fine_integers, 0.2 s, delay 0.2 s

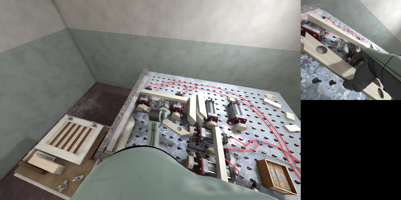R 480 -212 926, -1 0 -100, 62 -78 0, 48, tips 19 23 148, 30 89 150, 8 90 150, -14 52 68. Base. Head -15 50. Camera 104 -20 1655, 62 -17 -77, -26 -97 0
47951,-21182,92615,29634,10395,-136,4793,1926,2252,14847,3045,8948,14992,805,8961,15006,-1352,5191,6778,0,0,0,-2619,8737

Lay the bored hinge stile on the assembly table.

52428,-17598,86858,27559,14965,-13,3268,2101,4947,14254,2907,7445,14695,770,7506,14578,-1351,5199,6781,13,0,1,-2626,8737
